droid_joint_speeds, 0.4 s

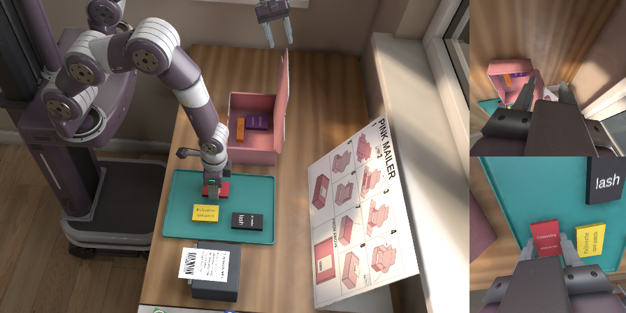R joints 12 35 18 107 0 19 -11, 420 -262 761, 1 0 -100, -2 -100 0, 48. L joints 5 43 -18 97 30 42 61, 592 155 961, 34 -31 -89, 93 -2 37, 48. Torso joints 608. Base. Camera 472 -904 1766, 0 60 -80, 100 5 4

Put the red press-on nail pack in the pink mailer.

[-0.11, -0.47, -0.09, 0.23, 0.11, 0.05, -0.01, 0.59, 0.00, 0.00, 0.00, 0.00, 0.00, 0.00, 0.00, 0.49, 0.000, 0.000, 0.000, 0.000]
